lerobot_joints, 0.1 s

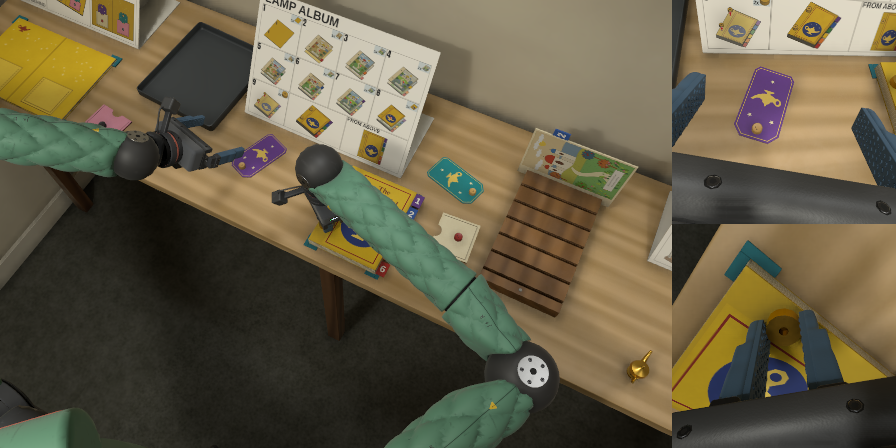R joints 89 29 -82 104 -90 97 -69, 731 1 42, 0 0 -100, 59 81 0, 24. L joints -27 132 28 130 49 -36 -91, 737 249 179, 80 -19 -58, -23 -97 0, 110. Torso joints 451. Base. Camera 229 -347 1193, 39 25 -89, 49 -87 -3
{"right_j1.pos": 88.5, "right_j2.pos": 28.7, "right_j3.pos": -82.0, "right_j4.pos": 104.4, "right_j5.pos": -90.0, "right_j6.pos": 97.3, "right_j7.pos": -68.6, "right_grip.pos": 22, "left_j1.pos": -27.5, "left_j2.pos": 131.6, "left_j3.pos": 28.4, "left_j4.pos": 130.4, "left_j5.pos": 48.8, "left_j6.pos": -35.9, "left_j7.pos": -91.4, "left_grip.pos": 100, "t1.pos": 450.6, "forward.pos": 0.0, "left.pos": 0.0, "turn_left.pos": 0.0}

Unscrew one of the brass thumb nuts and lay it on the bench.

{"right_j1.pos": 88.2, "right_j2.pos": 28.7, "right_j3.pos": -81.7, "right_j4.pos": 104.4, "right_j5.pos": -89.8, "right_j6.pos": 97.3, "right_j7.pos": -97.6, "right_grip.pos": 0, "left_j1.pos": -27.4, "left_j2.pos": 131.6, "left_j3.pos": 28.4, "left_j4.pos": 130.4, "left_j5.pos": 48.8, "left_j6.pos": -35.9, "left_j7.pos": -91.4, "left_grip.pos": 100, "t1.pos": 450.9, "forward.pos": 0.0, "left.pos": 0.0, "turn_left.pos": 0.0}
